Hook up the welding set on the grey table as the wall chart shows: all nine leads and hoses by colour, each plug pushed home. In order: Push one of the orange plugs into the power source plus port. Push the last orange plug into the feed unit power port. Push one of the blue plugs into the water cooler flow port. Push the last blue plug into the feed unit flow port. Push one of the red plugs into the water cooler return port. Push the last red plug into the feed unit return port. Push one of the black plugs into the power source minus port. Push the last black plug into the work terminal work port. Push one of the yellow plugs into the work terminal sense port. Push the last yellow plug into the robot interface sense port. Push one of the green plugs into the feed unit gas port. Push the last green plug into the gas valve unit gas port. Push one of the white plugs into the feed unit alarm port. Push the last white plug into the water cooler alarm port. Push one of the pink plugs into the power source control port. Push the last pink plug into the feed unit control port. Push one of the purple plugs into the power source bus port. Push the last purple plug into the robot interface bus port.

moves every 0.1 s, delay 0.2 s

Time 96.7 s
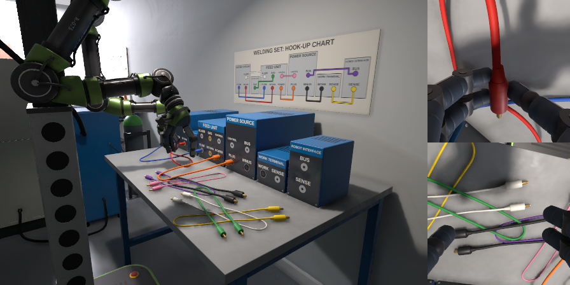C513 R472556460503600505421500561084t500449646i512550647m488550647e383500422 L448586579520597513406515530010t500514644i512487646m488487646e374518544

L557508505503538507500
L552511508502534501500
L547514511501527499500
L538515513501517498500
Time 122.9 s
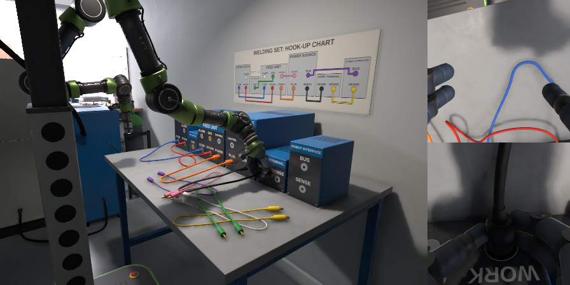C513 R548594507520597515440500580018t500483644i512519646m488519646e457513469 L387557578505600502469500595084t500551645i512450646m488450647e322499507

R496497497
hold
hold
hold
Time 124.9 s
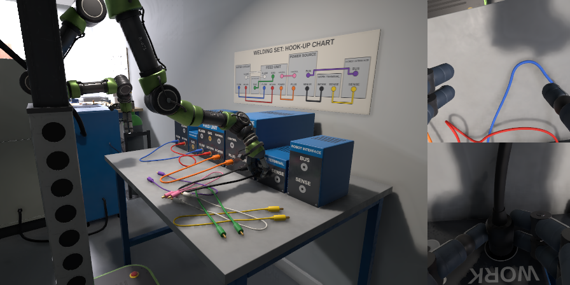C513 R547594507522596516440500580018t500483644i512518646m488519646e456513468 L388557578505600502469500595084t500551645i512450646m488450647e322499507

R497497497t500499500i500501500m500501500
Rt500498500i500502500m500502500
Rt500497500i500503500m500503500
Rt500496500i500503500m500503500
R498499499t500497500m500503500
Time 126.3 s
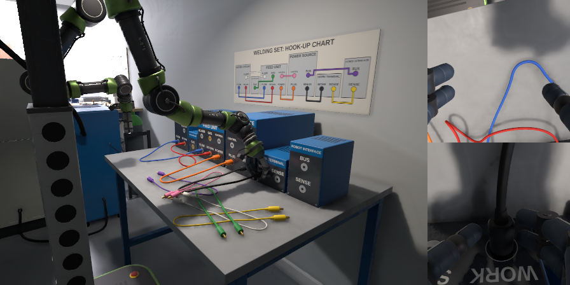C513 R547593506521596516440500580032t500475645i512525647m488525647e454514467 L388557578505600502469500595084t500551645i512450646m488450647e322499507

R487473448499511502500
R498483436499518504500
R507493431499524505500
R514500429499528506500
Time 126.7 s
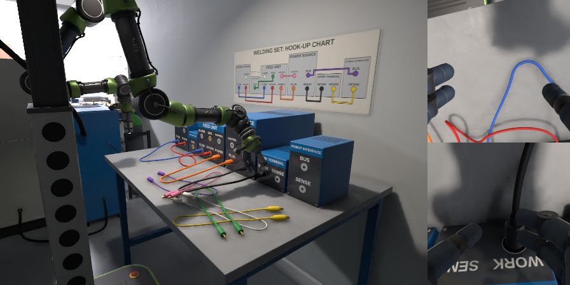C513 R542584493521597514446500584032t500475645i512525647m488525647e445517460 L387557578505600502469500595084t500551645i512450646m488450647e322499507

R517504429499529506500
R515507433500527505500
R512510439500523504500
R508512450500517503500
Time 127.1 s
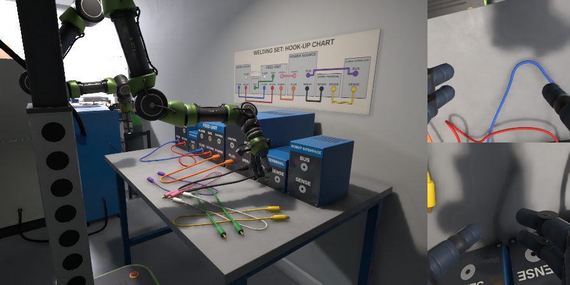C513 R547585469518598507476497597033t500475645i512525647m488525647e451516458 L388557578505600502469500595084t500551645i512450646m488450647e322499507

R505513461499512502500
R501510476
hold
R499501497
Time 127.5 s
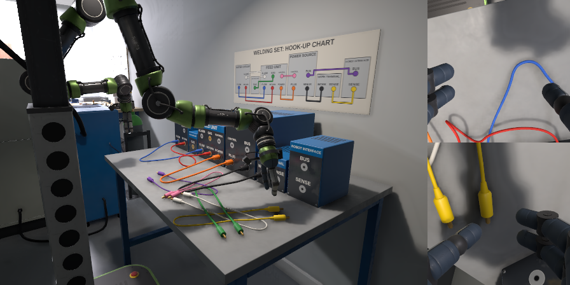C513 R550589452515599504496496600033t500475645i512525647m488525647e457514456 L388557578505600502469500595084t500551645i512450646m488450647e322499507

R500499500500500500500
hold
R499499500
R498504500t500501500i500498499m500498499
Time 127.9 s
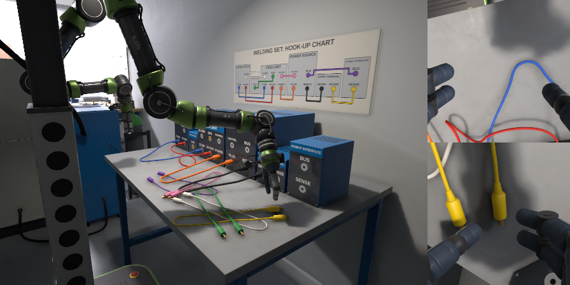C513 R550590450515599504497497600033t500475645i512525647m488525647e458514455 L388557578505600502469500595084t500551645i512450646m488450647e322499507

R497513501500500501500t500508498i500493498m500493498
R496523502500501502500t500501500i500498500m500498500
R496528502t500508497i500493498m500493498
R497527502500500502500t500499501i500500501m500500501
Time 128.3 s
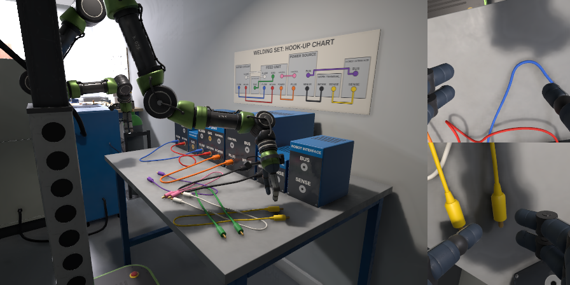C513 R549593450514599504497497600025t500479644i512521646m488521646e459514456 L388557578505600502469500595084t500551645i512450646m488450647e322499507

R497524501t500504499i500497499m500497499
R498517500t500497502i500502501m500502501
Rm500502501
Ri500502501
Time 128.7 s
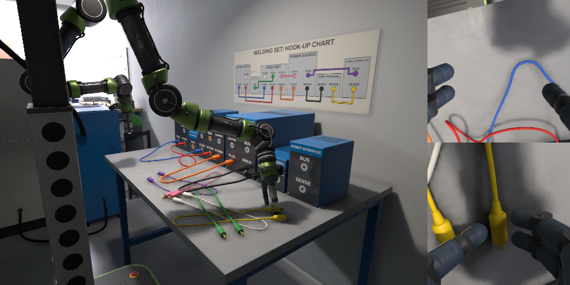C513 R549602451512599504497497600020t500481644i512519646m488519646e463512456 L388557578505600502469500595084t500551645i512450646m488450647e322499507

hold
Rt500499500
R499500500t500499500
Rt500503500i500497500m500496500
Rt500504500i500495500m500495500
Rt500505500m500495500
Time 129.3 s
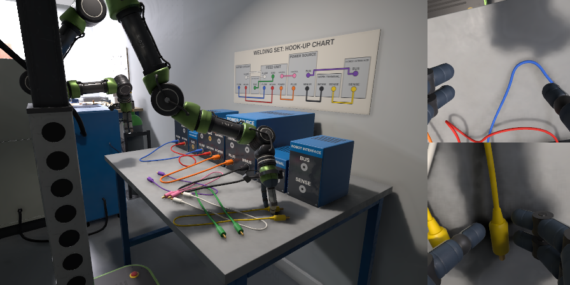C513 R548604451512599504497497600025t500479645i512520647m488521647e463512456 L388557578505600502469500595084t500551645i512450646m488450647e322499507

Rt500505500i500495500m500495500
Rt500505500i500495500m500495500
Rt500499500i500495500m500499500
Rt500499500i500498500
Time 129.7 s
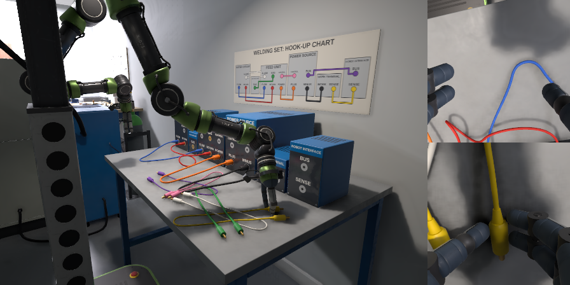C513 R548604451512599504497497600015t500484645i512515647m488516647e463512456 L388557578505600502469500595084t500551645i512450646m488450647e322499507

Rt500510496i500494497m500491496
Rt500521490i500487494m500484493
Rt500528485i500481491m500478490
Rt500526486i500481491
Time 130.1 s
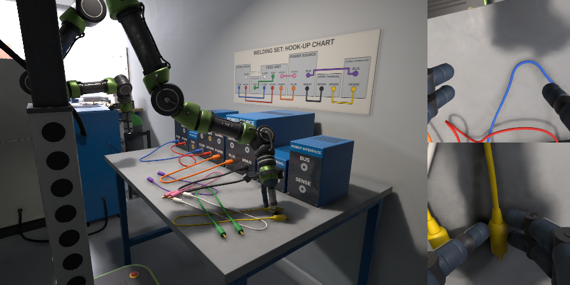C513 R548604451512599504497497600012t500485645i512513646m488514646e463512456 L388557578505600502469500595084t500551645i512450646m488450647e322499507

Rt500524488
Rt500519491i500484493m500482492
Rt500516493i500486494m500484494
hold
hold
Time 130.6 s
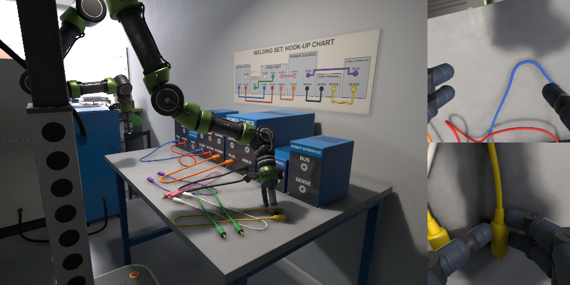C513 R548604451512599504497497600009t500487644i512513646m488514646e463512456 L388557578505600502469500595084t500551645i512450646m488450647e322499507

R500485507500497499500
R500470516500493499500
R498458529499484499500
R495457539499475499500t500518492i500485494m500483493
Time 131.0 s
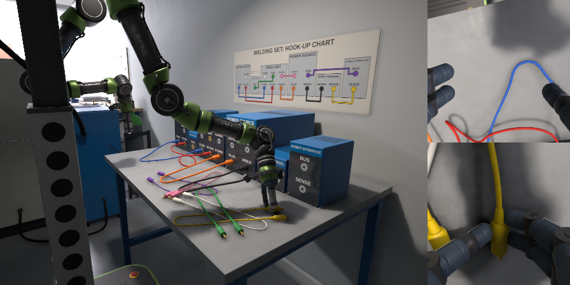C513 R549601452512599504495497600010t500486644i512513646m488514647e461513456 L388557578505600502469500595084t500551645i512450646m488450647e322499507

R490468549499468498500t500520491i500483493m500481492
R489482555499466498500t500523489i500481491m500479490
R495498555499470498500t500524488i500480491m500478490
R504509551499477499500
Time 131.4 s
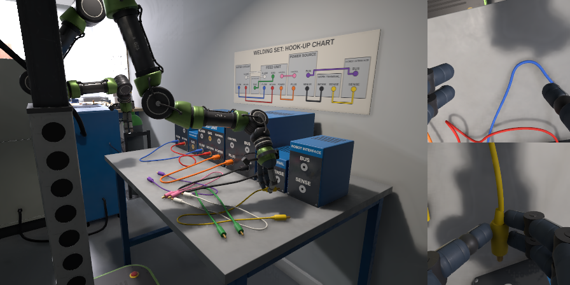C513 R547588466512599506466498594010t500486644i512512646m488514647e451516458 L388557578505600502469500595084t500551645i512450646m488450647e322499508

R512515539500486499500i500480490
R516515527
R513510514
hold
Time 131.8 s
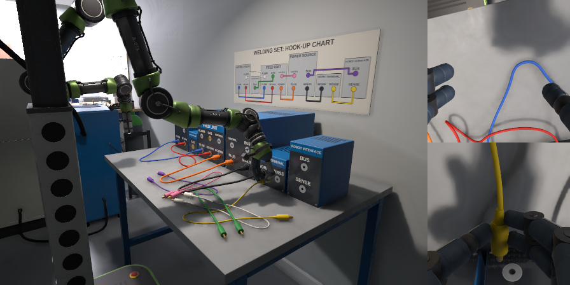C513 R548591483512599508443500582009t500487644i512512646m488514647e455514462 L388557578505600502469500595084t500551645i512450646m488450647e322499507

Rt500521490i500482492m500480491
Rt500516493i500486494m500484493
hold
hold
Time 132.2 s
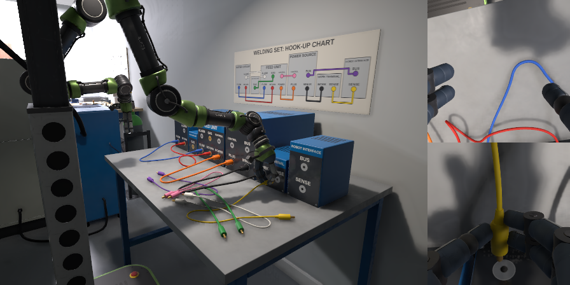C513 R551593485512599509442500582009t500487644i512512646m488514647e457514463 L388557578505600502469500595084t500551645i512450646m488450647e322499507

R499500500
R501500501500499501500
R503500502499497501500
R505499504499496502500
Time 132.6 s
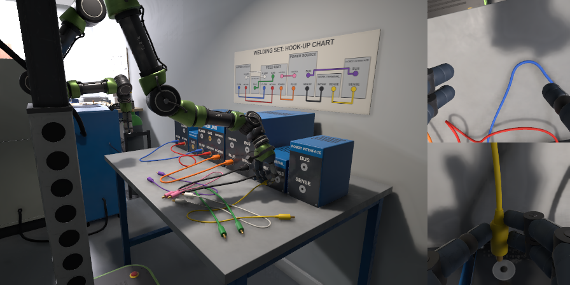C513 R551593485512599509442500582010t500486644i512512646m488514647e458513463 L388557578505600502469500595084t500551645i512450646m488450647e322499507

R506499505498495502500
R508499506498495502500
R508499506498495502500
R509499506
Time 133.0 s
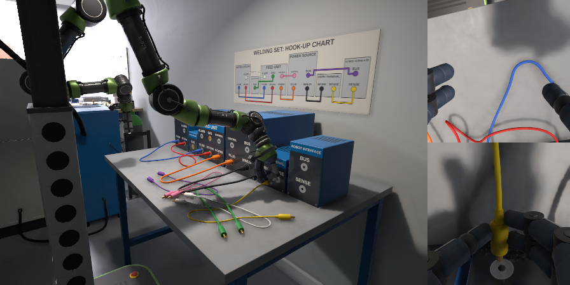C513 R553594487509599507438500579010t500486644i512512646m488514647e461512465 L388557578505600502469500595084t500551645i512450646m488450647e322499507

R509498506
R509498506
R509498507
R510498507t500519492i500484493m500482492
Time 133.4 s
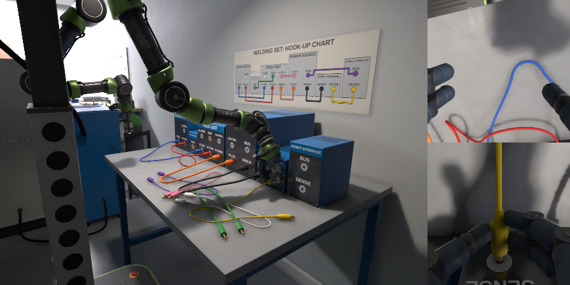C513 R556594489507600506436500576010t500486644i512512646m488514646e466510467 L388557578505600502469500595084t500551645i512450646m488450647e322499507

R510498507t500521490i500482491m500480491
R511497508t500523488i500480490m500478490
R510497507
R508498506
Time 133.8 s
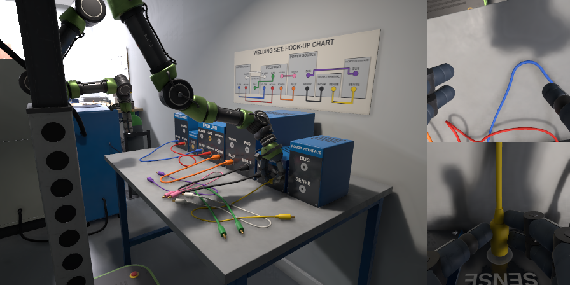C513 R558593490507600506436500576009t500486644i512512646m488514646e469508469 L387557578505600502469500595084t500551645i512450646m488450647e322499507

R508499506t500524487i500481491m500479490
hold
hold
R506499504
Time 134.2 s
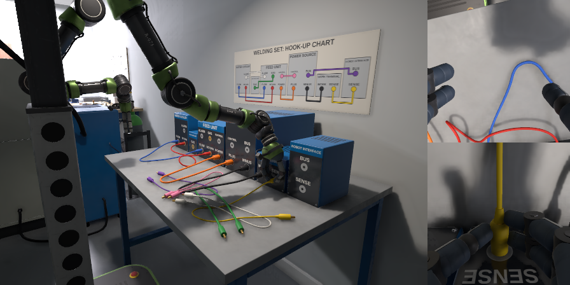C513 R558593490506600505436500576009t500487644i512513646m488514646e470508469 L387557578505600502469500595084t500551645i512450646m488450647e322499507

R502499502
R499499500
R498499499
R498500499
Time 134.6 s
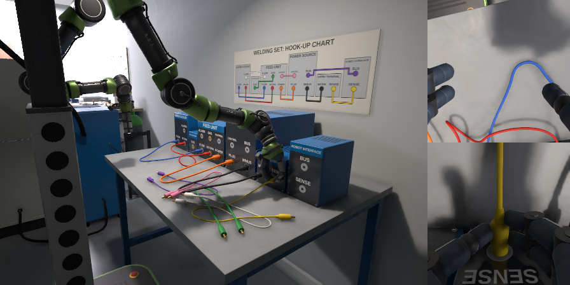C513 R558593490507600506435500576009t500487644i512512646m488514646e468509468 L387557578505600502469500595084t500551645i512450646m488450647e322499507

hold
hold
Rt500518491i500485494m500484493
Rt500506497i500495498m500494498
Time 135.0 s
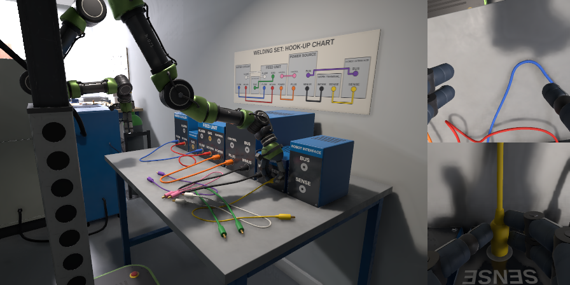C513 R558593490507600506435500576009t500487644i512512646m488514646e468509468 L388557578505600502469500595084t500551645i512450646m488450647e322499507

Rt500499500i500501500m500501500
Rt500498500i500502500m500502500
Rt500497500i500503500m500503500
Rt500497500i500504500m500504500
Rt500490501i500510500m500509500
Rt500492501
hold
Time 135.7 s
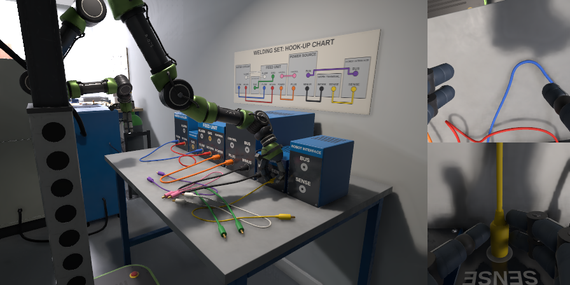C513 R558594490507600506436500576018t500482644i512517646m488518647e467509468 L388557578505600502469500595084t500551645i512450646m488450647e322499507

hold
hold
hold
R499499500t500499501
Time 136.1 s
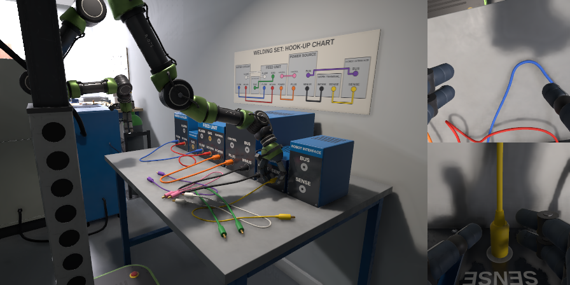C513 R558594490507600506436500576034t500474646i512525646m488525647e467509468 L388557578505600502469500595084t500551645i512450646m488450647e322499507

hold
R498497499t500499500
R491487492
R483477482500501500500
R480472464501507500500
R483474449501515500500
R492484438502523499500
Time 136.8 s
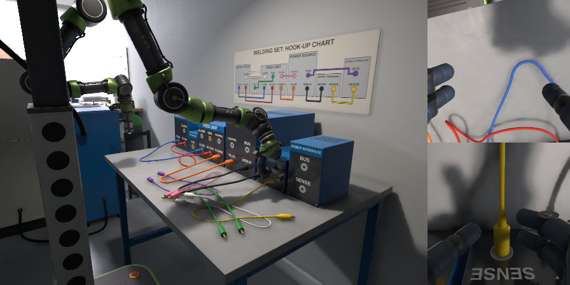C513 R554588484508599506437500578034t500474645i512525646m488525647e460513464 L388557578505600502469500595084t500551645i512450646m488450647e322499507

R500494435502530499500
R506501434502534499500
R508505435502535499500
R507508439501532499500
